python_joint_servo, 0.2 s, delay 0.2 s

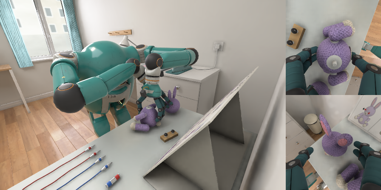R joints 102 36 -66 125 -129 75 -34, 419 125 75, 38 54 -75, 83 -56 1, 105, tips 0 -62 146, 12 60 147, -12 61 147. L joints 108 46 -68 111 -92 84 -73, 444 -7 46, 4 -17 -98, -95 -32 1, 79, tips 0 50 145, 12 -46 147, -12 -47 146. Torso joints 381. Base. Camera 855 -341 380, -74 54 -40, 61 79 -5
right.servo_j([1.773, 0.632, -1.148, 2.188, -2.257, 1.304, -0.599])
right.gripper.move(0.105)
right.move_thumb(0.000, -0.062, 0.146)
right.move_index(0.012, 0.060, 0.147)
right.move_middle(-0.012, 0.061, 0.147)
left.servo_j([1.882, 0.801, -1.192, 1.934, -1.605, 1.459, -1.271])
left.gripper.move(0.079)
left.move_thumb(0.000, 0.050, 0.145)
left.move_index(0.012, -0.046, 0.147)
left.move_middle(-0.012, -0.047, 0.146)
torso.move(0.381)
base.move(0.000, 0.000, 0.000)

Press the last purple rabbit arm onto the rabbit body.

right.servo_j([1.742, 0.596, -1.184, 2.114, -2.314, 1.253, -0.628])
right.gripper.move(0.094)
right.move_thumb(0.000, -0.058, 0.146)
right.move_index(0.012, 0.052, 0.147)
right.move_middle(-0.012, 0.052, 0.147)
left.servo_j([1.893, 0.799, -1.169, 1.883, -1.540, 1.479, -1.313])
left.gripper.move(0.112)
left.move_thumb(0.000, 0.068, 0.145)
left.move_index(0.012, -0.065, 0.147)
left.move_middle(-0.012, -0.066, 0.146)
